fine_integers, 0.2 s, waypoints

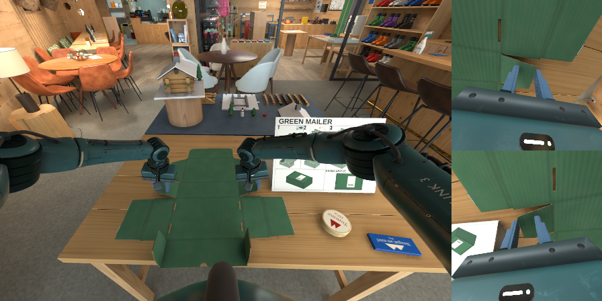R 562 -117 42, 11 -17 -98, 0 99 -17, 32. L 558 242 43, 7 16 -98, 0 99 16, 32. Base. Head -1 39. Camera 114 -2 588, 78 -1 -63, -2 -100 0
56157,-11675,4236,-140,30226,-2582,3219,55754,24218,4346,20,30647,2516,3211,0,0,0,-158,6805

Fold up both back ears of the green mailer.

56077,-10288,5917,-234,30022,-4580,3000,55698,22940,5852,168,30086,4480,3000,4,3,0,-158,6806
